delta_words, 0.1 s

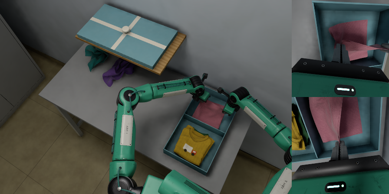R 343 1339 666, -15 98 9, 52 0 86, 2. L 225 1342 746, 27 96 8, 73 -15 -67, 2. Base. Camera 1452, -7 86 50, 100 8 0

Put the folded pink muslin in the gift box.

R right 7 down 15 away 15 tipnear 1 close 1 L right 8 down 14 away 16 ccw 2 close 2 B500500500
